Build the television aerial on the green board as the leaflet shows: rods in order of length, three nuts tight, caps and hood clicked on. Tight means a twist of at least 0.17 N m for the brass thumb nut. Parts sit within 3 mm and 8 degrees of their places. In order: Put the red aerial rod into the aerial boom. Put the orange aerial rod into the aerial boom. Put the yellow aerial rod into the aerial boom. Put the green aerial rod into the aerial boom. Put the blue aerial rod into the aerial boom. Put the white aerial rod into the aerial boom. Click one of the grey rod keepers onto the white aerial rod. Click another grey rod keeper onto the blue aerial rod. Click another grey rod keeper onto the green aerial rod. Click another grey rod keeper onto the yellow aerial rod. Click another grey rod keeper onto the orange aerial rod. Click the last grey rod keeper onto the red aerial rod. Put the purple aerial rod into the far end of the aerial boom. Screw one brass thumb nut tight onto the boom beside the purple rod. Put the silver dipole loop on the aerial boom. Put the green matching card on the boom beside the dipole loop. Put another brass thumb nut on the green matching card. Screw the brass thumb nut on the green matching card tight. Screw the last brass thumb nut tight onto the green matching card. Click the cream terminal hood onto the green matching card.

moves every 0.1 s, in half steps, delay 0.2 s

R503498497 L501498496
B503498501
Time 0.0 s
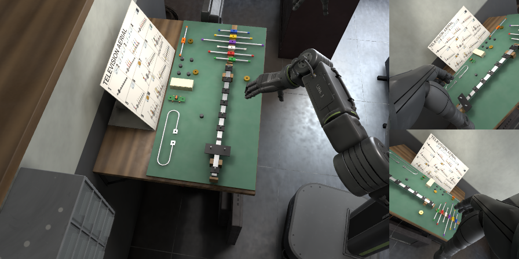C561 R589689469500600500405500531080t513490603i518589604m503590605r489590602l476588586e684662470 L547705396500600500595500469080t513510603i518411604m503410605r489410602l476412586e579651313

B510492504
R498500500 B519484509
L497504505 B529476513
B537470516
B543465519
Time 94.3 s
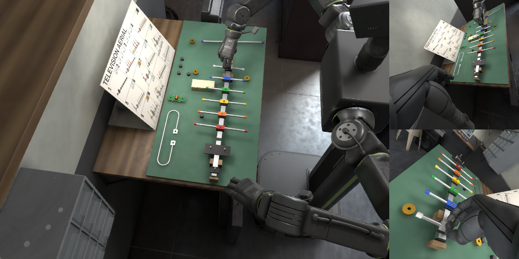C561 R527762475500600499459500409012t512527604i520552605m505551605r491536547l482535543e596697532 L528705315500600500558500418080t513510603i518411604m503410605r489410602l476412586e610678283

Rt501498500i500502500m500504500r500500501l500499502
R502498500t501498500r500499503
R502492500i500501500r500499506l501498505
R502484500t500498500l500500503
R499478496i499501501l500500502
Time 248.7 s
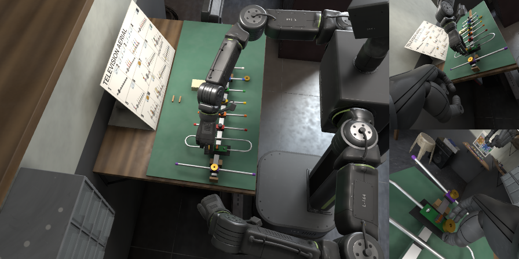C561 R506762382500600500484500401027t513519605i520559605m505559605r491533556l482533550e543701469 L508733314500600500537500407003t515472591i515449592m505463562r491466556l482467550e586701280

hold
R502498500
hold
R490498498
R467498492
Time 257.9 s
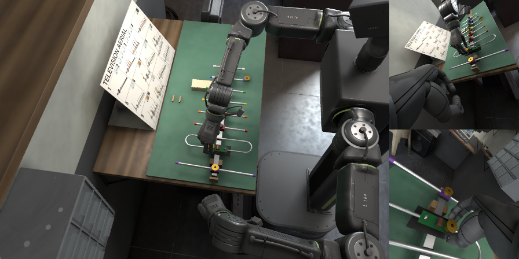C561 R507762383501600500459500409023t509522604i521556604m506559605r491536547l482535543e544699470 L508733314500600500537500407003t515472591i515449592m505463562r491466556l482467550e586701280

R531450561500488500500t502496501r500498506l500498505
R545464589500484500500t502498501m499500500r500500503e527482593
R554480610500480500500r500500503l500500502e538494610
R558490617500480500500t501500500r500500502l501500501e546500610
R560496619500480498500l501500501e555506608
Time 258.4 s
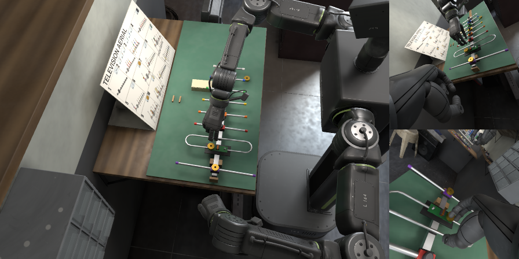C561 R512755394500600500465500406033t512516605i520561605m505562605r492535552l482533548e546695481 L508733314500600500537500407003t515472591i515449592m505463562r491466556l482467550e586701280

R558498619500480498500r500500502e563510606
R558498617500478498500l500500501
R558500617500478498500r500500501l500500501
R558500617500478498500r500499501
R558500619500480498500
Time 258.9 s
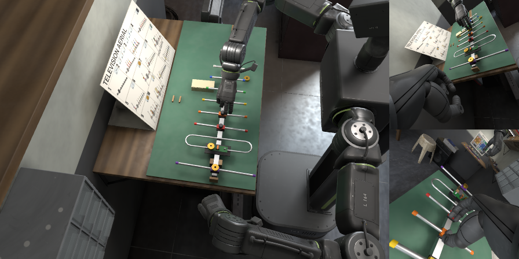C561 R525754421499600499481499402032t512517605i520561605m505562605r492535555l482533549e560696507 L508733314500600500537500407003t515472591i515449592m505463562r491466556l482467550e586701280

R558500619500480498500e597514575
R558502617502480499500e596510562
R557506614502480499500e596512554
R553510607500480498500e593514543
R548516594500482498500e579510531
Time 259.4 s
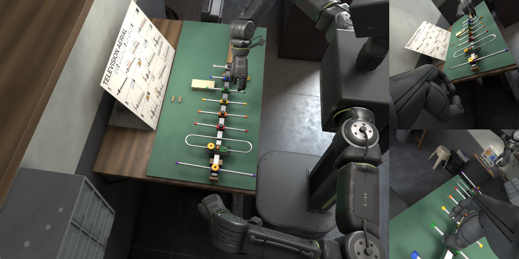C561 R538754448499600499496499400032t512517605i520561605m505562605r492534556l482533550e581700526 L508733314500600500537500407003t515472591i515449592m505463562r491466556l482467550e586701280

R539522579500484498500
R529528558
R519532540502492499500
R512524519
hold
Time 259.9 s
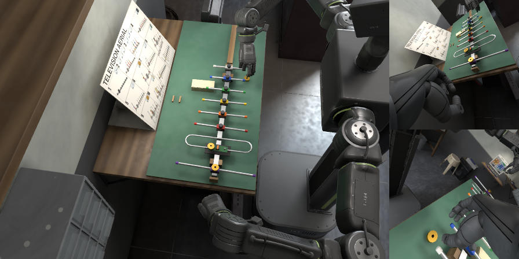C561 R546758466500600499508499400032t512517605i520561605m505562605r492534556l482533550e599703533 L508733314500600500537500407003t515472591i515449592m505463562r491466556l482467550e586701280

hold
R502500500
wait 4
R500500500
hold
hold
hold
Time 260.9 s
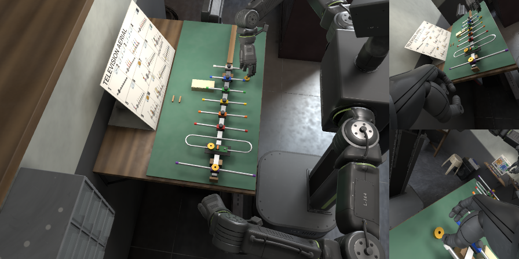C561 R547761467500600500510500400032t512517605i520561605m505562605r492534556l482533550e600704534 L508733314500600500537500407003t515472591i515449592m505463562r491466556l482467550e586701280

hold
R501504502
R501510502
R502512500
R502512500
R502512500
R501512502
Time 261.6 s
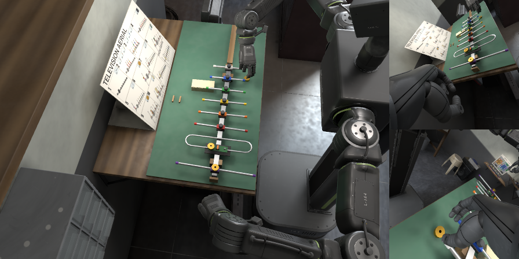C561 R547762468500600500510500400032t512517605i520561605m505562605r492534556l482533550e600704534 L508733314500600500537500407003t515472591i515449592m505463562r491466556l482467550e586701280

R501514502
R502514500
R502514500
R502512500
R502512500
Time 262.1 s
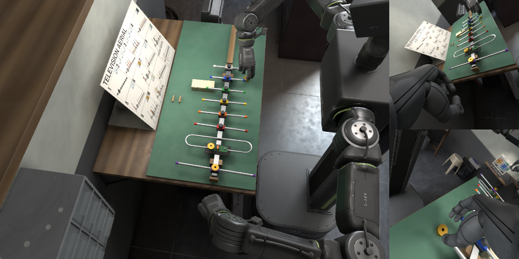C561 R547766468500600500510500400032t512517605i520561605m505562605r492534556l482533550e599705533 L508733314500600500537500407003t515472591i515449592m505463562r491466556l482467550e586701280

R502512500
R502512500
R502512500
R502512500
R502512500
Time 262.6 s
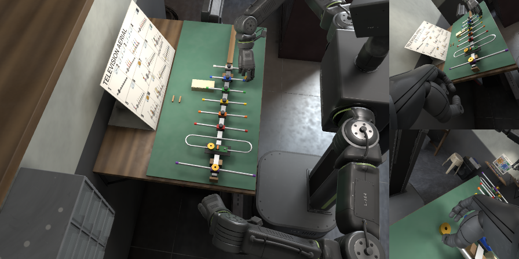C561 R547769468500600500510500400032t512517605i520561605m505562605r492534556l482533550e599706533 L508733314500600500537500407003t515472591i515449592m505463562r491466556l482467550e586701280

R502512500
R502512500
R502514500
R502514500
R502512500
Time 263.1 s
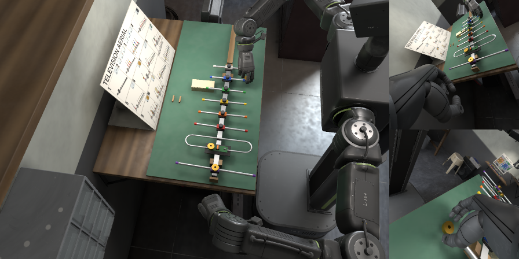C561 R547772468500600500510500400032t512517605i520561605m505562605r492534556l482533550e598707533 L508733314500600500537500407003t515472591i515449592m505463562r491466556l482467550e586701280

hold
hold
hold
Rt500504500i500495500m500496500
Rt500505500i500494500m500495500
Rt500505500i500494500m500495500
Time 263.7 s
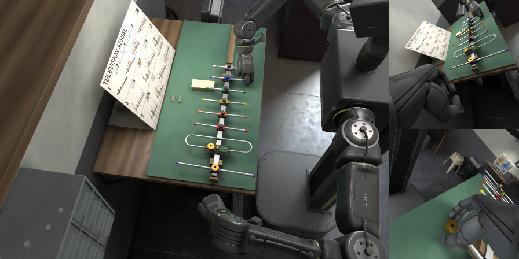C561 R547774468500600500510500400032t512517605i520561605m505562605r492534556l482533550e598708533 L508733314500600500537500407003t515472591i515449592m505463562r491466556l482467550e586701280

Rt500505500i500495500m500495500
Rt500505500m500496500
Rt501508498i499495499m500496499r500500499
Rt502523492i498488496m500490495r500500498l500500498
Rt504532485i497484493m499485492r500500497
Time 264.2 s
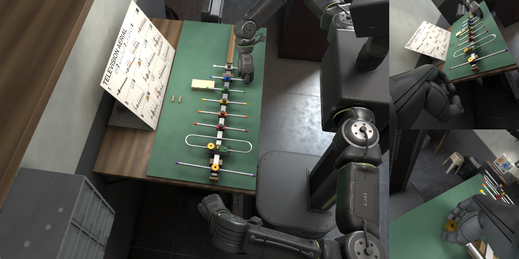C561 R547774468500600500510500400020t512522605i520554606m505555606r492534556l482533550e598708533 L508733314500600500537500407003t515472591i515449592m505463562r491466556l482467550e586701280

R502490500t503525489i498487495m499487494l501500498
R502462500t503523491r500500498l501501498
R499434494500498502500t502522492i498488496m500488495r500500498
R491422469500492502500t502520493i498489497m500489496r500500498l500500498e477474494
R482430438500488500500t501518494i498491497m500491497r500500498l500500498e443474482
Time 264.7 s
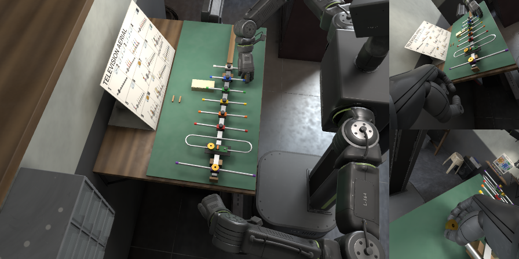C561 R547772468500600500510500400015t513525604i520552605m504554605r492534553l482533547e598707533 L508733314500600500537500407003t515472591i515449592m505463562r491466556l482467550e586701280

R471454407500482498500t501515495i499492497m500492497r500500498e406480465
R465476387498480500500t501512497i499494498m501494498r500500498l500500498e387490448
R461490378498478500500t501510497m501495498r500501498l500501498e380496434
R462496376500478502500t501510498i499495499m500494498e381500422
R464498376500478502500r500501499e388502410
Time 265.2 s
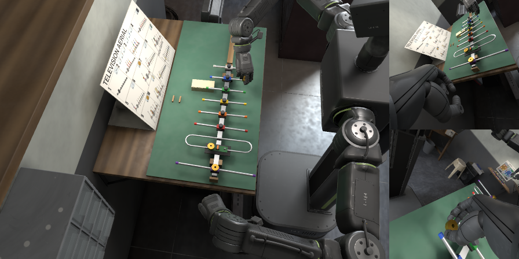C561 R542759453500600500520500402016t512524604i520552605m505555605r492534550l482534544e584702528 L508733314500600500537500407003t515472591i515449592m505463562r491466556l482467550e586701281

R464500374498480501500t501512497r500501499e396504401
R462500374498480501500t501511497e408506394
R462500376498480501500t501509498i499496499m500496499e414508385
R462498376500478502500t501507498i499497499r499501499
R461500378500478502500r499501500
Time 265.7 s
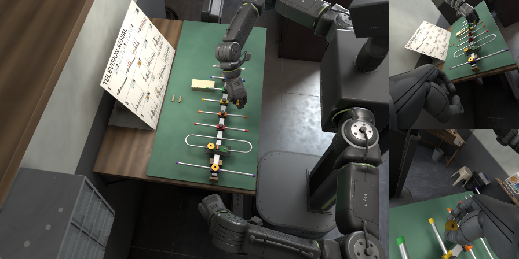C561 R532758424501600500536500407017t512524605i520552605m505555605r492535548l482535543e559702507 L508733314500600500537500407003t515472591i515449592m505463562r491466556l482467550e586701280

R463500380498480501500t501506499i500497499m500497499r500500501l500500501
R465500387498480501500t501507498m500496498e462512374
R470500400498482501500t501510498i499495499m500495498
R475502416499486504500t501510497r500501499
R481506434499490504500t501512497i499495498m500494498l500500499
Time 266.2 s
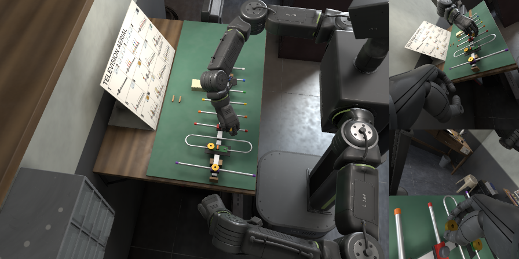C561 R523758396501600500552500414018t512523605i520553605m505555605r492535548l482535544e545706478 L508733314500600500537500407003t515472591i515449592m505463562r491466556l482467550e586702280

R487506452t501510497
R492504473498498501500m500495498
Rt501511497m500494498
Rt502515495i499493498m500492497
R501498502500500502500t502518494i499492497m500491496
